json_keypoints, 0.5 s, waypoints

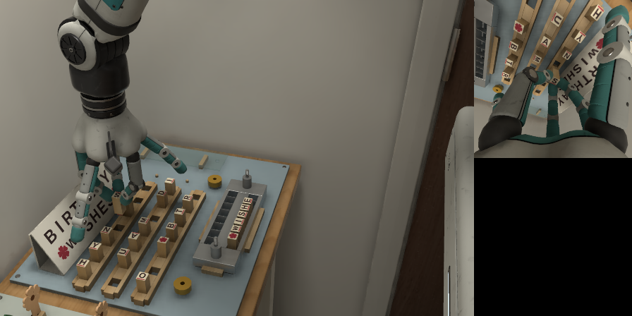R 611 -124 80, 0 0 -100, 93 -36 0, 11, tips 0 -13 147, 103 -34 138, 9 12 147, -7 10 146, -102 -34 138. Base. Camera 234 445 597, 25 -78 -57, -95 -31 0
{"arm": {"points": [610.7, -123.6, 200.0, 596.2, -118.5, 80.0, 625.0, -129.7, 80.0], "thumb": [0.0, -13.2, 146.7], "index": [102.9, -33.7, 137.5], "middle": [8.8, 12.1, 146.7], "ring": [-7.3, 9.8, 146.0], "little": [-102.1, -33.5, 137.9]}, "base": [0.0, 0.0, 0.000]}

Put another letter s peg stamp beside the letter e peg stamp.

{"arm": {"points": [529.6, -185.9, 210.5, 520.0, -182.7, 90.6, 538.6, -190.0, 90.5], "thumb": [0.0, -10.5, 145.2], "index": [102.6, -33.7, 137.7], "middle": [5.8, 8.1, 144.7], "ring": [-5.3, 8.8, 146.0], "little": [-102.5, -33.3, 137.6]}, "base": [0.0, 0.1, 0.001]}
